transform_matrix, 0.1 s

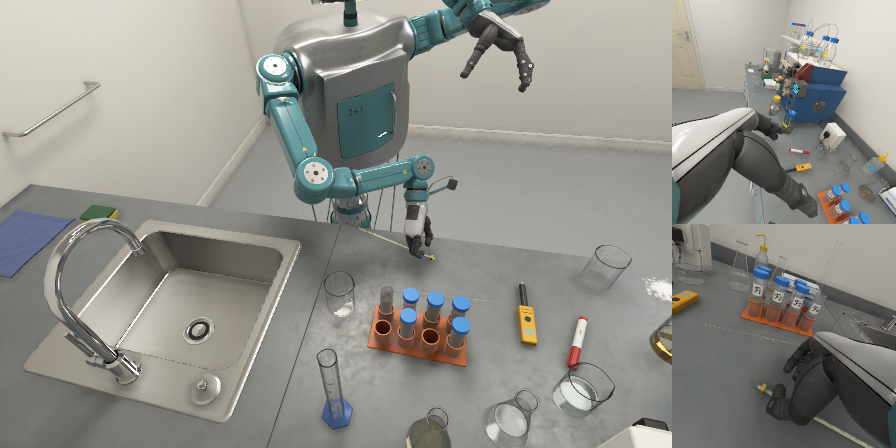R 505 -72 31, 33 16 -93, 44 -90 0, 11, tips 17 28 107, 17 66 108, 6 44 75. L 488 66 460, 49 -61 -62, -70 -70 14, 96, tips 15 12 123, 21 -106 124, 4 -106 125. Camera 963 -568 799, -63 32 -71, 51 86 -7
right matrix: 0.834 0.442 0.332 0.505 0.412 -0.897 0.159 -0.072 0.368 0.004 -0.930 0.031; gripper: 0.011; thumb: 0.017 0.028 0.107; index: 0.017 0.066 0.108; middle: 0.006 0.044 0.075
left matrix: 0.522 -0.697 0.492 0.488 -0.363 -0.703 -0.611 0.066 0.772 0.140 -0.620 0.460; gripper: 0.096; thumb: 0.015 0.012 0.123; index: 0.021 -0.106 0.124; middle: 0.004 -0.106 0.125

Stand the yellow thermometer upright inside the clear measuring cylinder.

right matrix: 0.832 0.443 0.334 0.511 0.412 -0.897 0.162 -0.068 0.372 0.003 -0.928 0.011; gripper: 0.012
left matrix: 0.521 -0.697 0.492 0.488 -0.363 -0.703 -0.611 0.066 0.772 0.140 -0.620 0.460
